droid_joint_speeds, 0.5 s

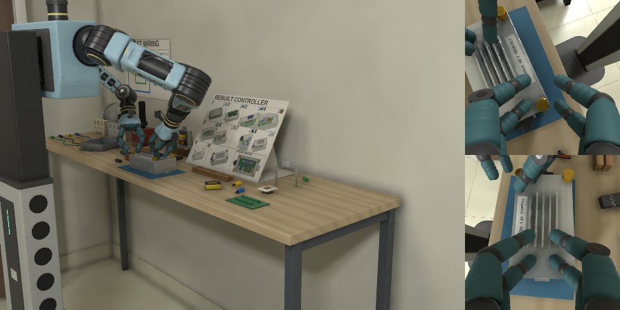R joints 54 50 -86 111 80 -46 53, 380 -48 77, -1 58 -82, 100 1 0, 16, tips 19 -16 131, 19 16 131, -19 16 131, -19 -16 131. L joints 88 42 -123 111 -75 40 -153, 337 65 79, -22 -44 -87, -90 45 0, 26, tips 19 21 131, 19 -21 131, -19 -22 131, -19 23 131. Torso joints 811. Base. Camera -717 -1578 461, 68 70 -21, 72 -69 -1

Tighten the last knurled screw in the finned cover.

[0.00, 0.00, 0.00, 0.00, 0.01, 0.00, 0.00, 0.86, 0.000, 0.000, 0.000, 0.000, 0.000, 0.000, 0.000, 0.000, 0.000, 0.000, 0.000, 0.000, -0.15, 0.02, 0.22, 0.45, -1.58, 0.48, 3.07, 0.76, 0.000, 0.000, 0.000, 0.000, 0.000, 0.000, 0.000, -0.002, -0.001, 0.000, 0.000, 0.000, -0.001, 0.000, 0.000, 0.000]
